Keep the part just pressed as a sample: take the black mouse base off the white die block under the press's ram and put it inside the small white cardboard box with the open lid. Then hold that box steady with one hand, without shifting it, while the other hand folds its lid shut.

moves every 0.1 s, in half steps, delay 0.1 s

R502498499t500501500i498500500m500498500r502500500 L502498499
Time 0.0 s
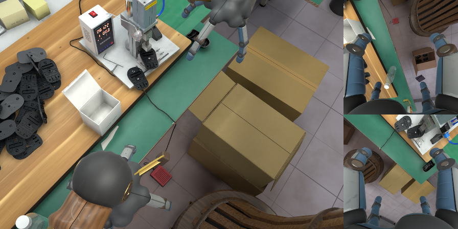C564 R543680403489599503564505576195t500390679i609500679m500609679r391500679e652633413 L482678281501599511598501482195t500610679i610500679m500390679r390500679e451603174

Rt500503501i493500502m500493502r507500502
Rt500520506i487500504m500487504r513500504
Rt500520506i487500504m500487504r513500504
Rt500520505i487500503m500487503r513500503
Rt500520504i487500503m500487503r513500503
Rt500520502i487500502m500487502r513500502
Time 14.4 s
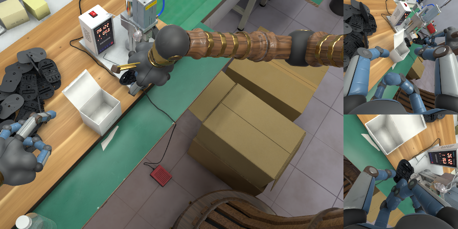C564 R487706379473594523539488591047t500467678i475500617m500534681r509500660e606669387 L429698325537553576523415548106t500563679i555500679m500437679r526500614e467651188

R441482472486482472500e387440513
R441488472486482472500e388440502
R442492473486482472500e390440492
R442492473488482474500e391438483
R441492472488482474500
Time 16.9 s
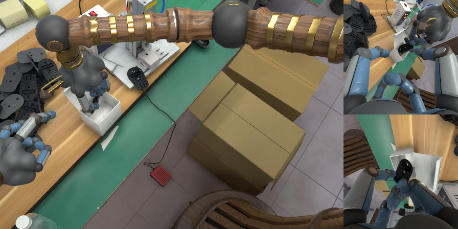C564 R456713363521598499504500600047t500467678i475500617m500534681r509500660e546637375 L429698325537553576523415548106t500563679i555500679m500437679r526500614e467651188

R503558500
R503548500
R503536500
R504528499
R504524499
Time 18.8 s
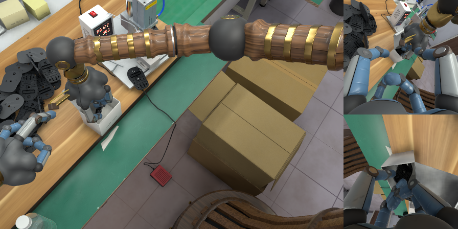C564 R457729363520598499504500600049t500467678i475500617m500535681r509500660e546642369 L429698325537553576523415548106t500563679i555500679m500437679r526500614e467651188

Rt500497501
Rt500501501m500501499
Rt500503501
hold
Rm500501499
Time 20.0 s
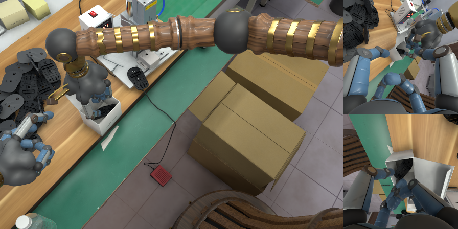C564 R456720364516599499501501600058t500463679i475500617m500540679r509500660e550642376 L429701324538553575507417555106t500563679i555500679m500437679r526500614e466650189

R502448506490480522500 L500518500485484473500
R501456510490480525500 L504518502485484473500
R496466514490480525500 L507518505485484473500
R493478517490478525500 L509518508485484473500
R492484518490478525500 L509518511485484473500
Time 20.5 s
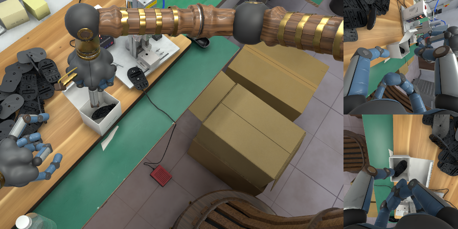C564 R455707365495600492481507598058t500463679i475500617m500540679r509500660e562645386 L429707325541553574476428565106t500563679i555500679m500437679r526500614e464649192

R491486521490478525500 L510520515485484473500
R491486521490478525500 L516520518484484472500
R490486519490480525500e529508512 L518522521483484475500
R489488520490480525500e526506512 L521522524483484475500
R490488522491478526500 L522522529485484473500
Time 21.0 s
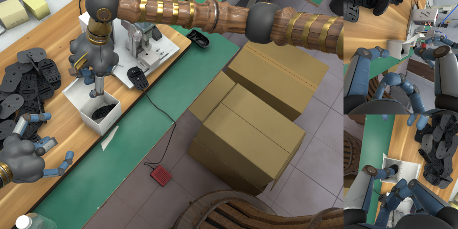C564 R451703370475595479460509591058t500463679i475500617m500540679r509500660e572649390 L432713329544553572449448569106t500563679i555500679m500437679r526500614e462649198

R491488521490480525500 L525522532485484473500
R496492511493488517500 L525522532485484473500
R500496503 L526522530485484473500
L526524530485484473500
L525522532485484473500
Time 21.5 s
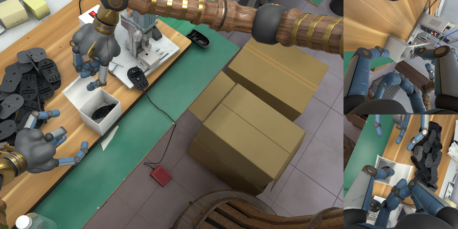C564 R448701373464588469446507584058t500463679i475500617m500540679r509500660e578652391 L438719337547551571429475565106t500563679i555500679m500437679r526500614e462651205

L525522532485484473500
L525520529488486476500
L516512518491490487500
hold
L502498499500500500500
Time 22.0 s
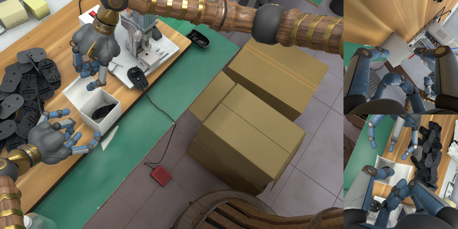C564 R448701373464588469446507584058t500463679i475500617m500540679r509500660e578652391 L443725345550549571418500557106t500563679i555500679m500437679r526500614e462653213

hold
hold
R484514512497492508500 L512522511
R467530520493484517500 L521544524500498500500
R472544519493484517500 L525546529
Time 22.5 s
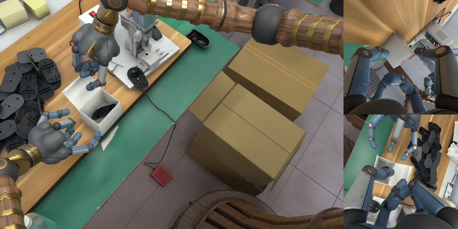C564 R446702374462587468444506583058t500463679i475500617m500540679r509500660e577652391 L444727346550549572418500557106t500563679i555500679m500437679r526500614e463653215

R485550513496490511500 L521532527
R498556501498496507500 L521520524
R508554493e501516486 L520512523500498503500
R509532495 L513504512
R506510498501500502500 L508500503
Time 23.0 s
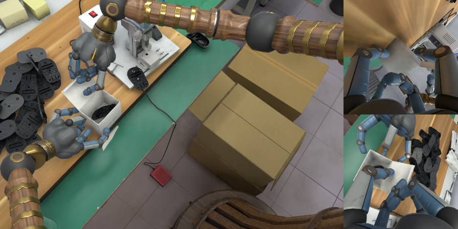C564 R442716376458582461436505577058t500463679i475500617m500540679r509500660e575655387 L449736353549549572417500556106t500563679i555500679m500437679r526500614e466658222

R503498500
R503498500
Lt500490500m500507500
hold
hold
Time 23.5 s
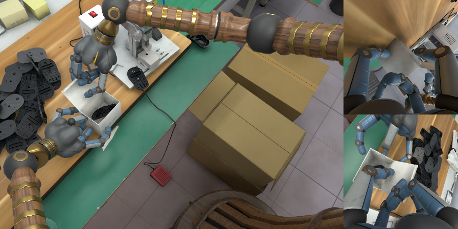C564 R442718376458582461436504577058t500463679i475500617m500540679r509500660e576656386 L449737354548549572417500556102t500560679i555500679m500439679r526500614e466658222

Lm500506500
Lm500506500
Lm500506500
Lm500506500
hold
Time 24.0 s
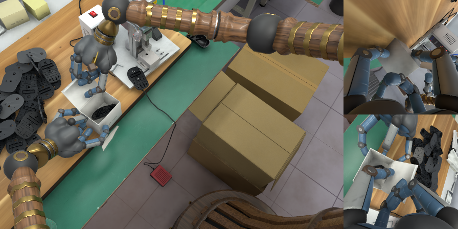C564 R442718376458582461436504577058t500463679i475500617m500540679r509500660e576656386 L449737354548549572417500556085t500553679i555500679m500449679r526500614e466658222

Lt500499500m500504500
Lt500498499m500506500
Lt500496498m500507499
Lt500495498m500508498
Lt500494498m500507498
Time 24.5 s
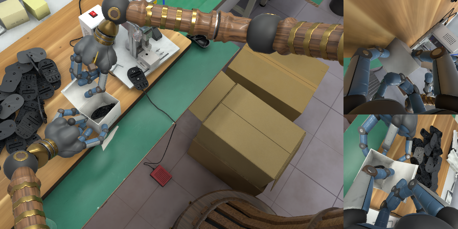C564 R442718376458582461436504577058t500463679i475500617m500540679r509500660e576656386 L449737354548549572417500556081t500553679i555500679m500452680r526500614e466658222

Lt500493498m500505498
Lt500493498
hold
L503496497
hold
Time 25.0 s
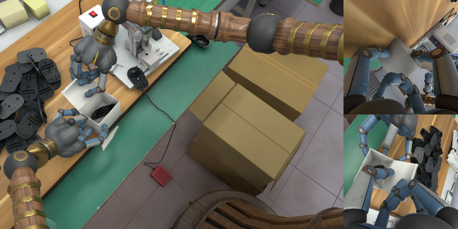C564 R442718376458582461436504577058t500463679i475500617m500540679r509500660e576656386 L449737354548549572417500556080t500551678i555500679m500451679r526500614e466658222

L502498499
hold
hold
R512486492
R522474483498500501500
R530468477496504501500
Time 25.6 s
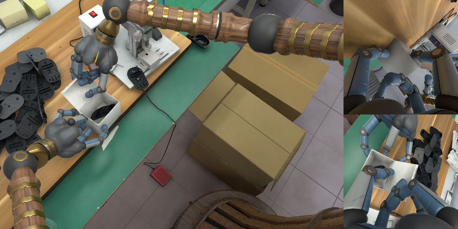C564 R444716375458582461436504577058t500463679i475500617m500540679r509500660e577656387 L449737354548549572417500556080t500551678i555500679m500451679r526500614e466658222

R534468476493510501500
R537474473492512499500
R539482472490510501500
R539490469490510501500e538526489
R540498470492510499500
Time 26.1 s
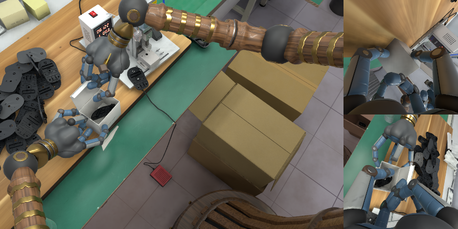C564 R453709368453579460444509582058t500463679i475500617m500540679r509500660e588664385 L449737354548549572417500556080t500551678i555500679m500451679r526500614e466658222

R540504470492510499500
R538510470490510501500
R535516473490510501500
R532520475490510501500
R529526478493510501500
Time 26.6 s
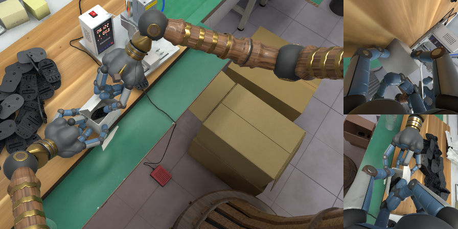C564 R462712360449575458453516587058t500463679i475500617m500540679r509500660e600674377 L449737354548549572417500556080t500551678i555500679m500451679r526500614e466658222

R524532482493510501500
R519534486490510501500e521522472
R516536488490508501500
R510528494493506501500
R506520495494506500500
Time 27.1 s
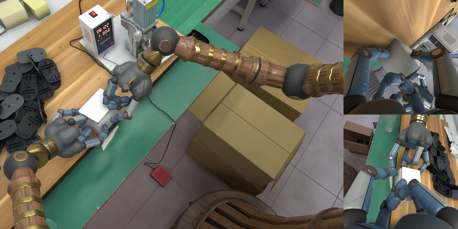C564 R467721356444571457460523589058t500463679i475500617m500540679r509500660e608683367 L449737354548549572417500556080t500551678i555500679m500451679r526500614e466658222

R504510499
R504504499
R503500500
R502500499
hold
Rm499500501
Rm499501501
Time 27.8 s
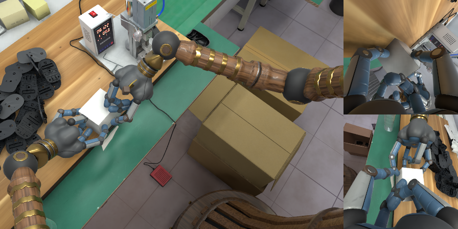C564 R467723355444571457462524589057t500463679i475500617m500539679r509500660e609684364 L449737354548549572417500556080t500551678i555500679m500451679r526500614e466658223

Rm498501501
Rm498502501 Lt500511500m500494500
Lt500510500
Rm497503501 Lt500510500
Lt500504500m500494500
Rm497502500 Lt500500501m500494500
Lt500498501
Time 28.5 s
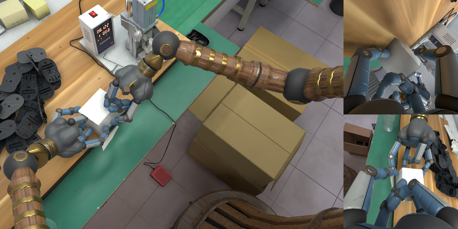C564 R467723355443570457462524589058t500463679i475500617m500540679r509500660e609684364 L449737354548549572417500556098t500562678i555500679m500445679r526500614e466658223

Rm496502499
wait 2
Rm497501501
Rm498499501
Rm498497501
Rm499497501
R507488502m500498501 L496490490
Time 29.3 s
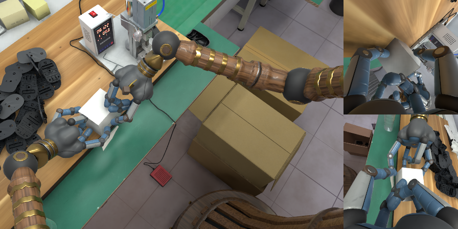C564 R467723356443571457462524589057t500463679i475500617m499539678r509500660e609684364 L449737354548549572417500556100t500560679i555500679m500440679r526500614e466658223

R514466504m500501501 L488474474
R524446506m501502500 L483456459
R532438507 L488444455
R539436506e516494513 L493436456
R542434506e517494514 L496430456e491480450
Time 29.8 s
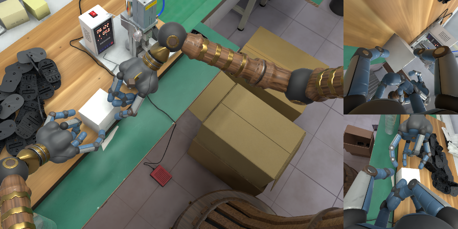C564 R472713357443570457463524590056t500463679i475500617m500539679r509500660e612685364 L446728346548550572417500555100t500560679i555500679m500440679r526500614e464655213

R546434508m500501500e516496513 L499424456
R549432505e516496513 L502422456
R539446503 L502438466
R520474501 L504470483
R504496499 L503492497
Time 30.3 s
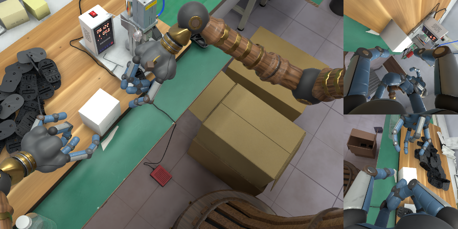C564 R483696359443570458463524590057t500463679i475500617m500540679r509500660e618685365 L445710335547550572417499555100t500560679i555500679m500440679r526500614e462648196

hold
R503500500
hold
hold
hold
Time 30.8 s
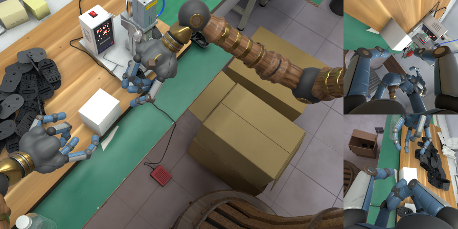C564 R483696358444571457462524589058t500463679i475500617m500540679r509500660e617684365 L445709335548550572417500556100t500560679i555500679m500440679r526500614e462647196

R504498499
L504498502
hold
hold
hold
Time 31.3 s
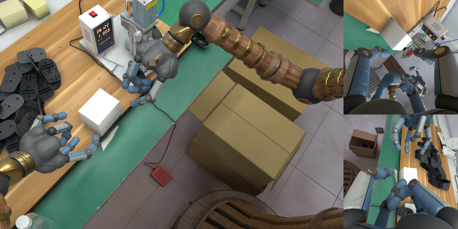C564 R484696358444571457462524589058t500463679i475500617m500540679r509500660e618685365 L446709335548549572417500556100t500560679i555500679m500440679r526500614e462647196

hold
hold
hold
hold
hold
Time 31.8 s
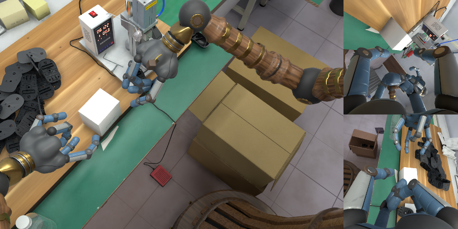C564 R484696358444571457462524589058t500463679i475500617m500540679r509500660e618685365 L446709335548549572417500556100t500560679i555500679m500440679r526500614e462647196

hold
hold
hold
hold
hold
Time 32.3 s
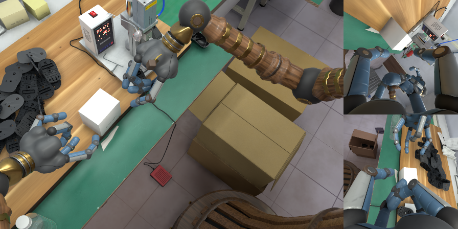C564 R484696358444571457462524589058t500463679i475500617m500540679r509500660e618685365 L446709335548549572417500556100t500560679i555500679m500440679r526500614e462647196

done
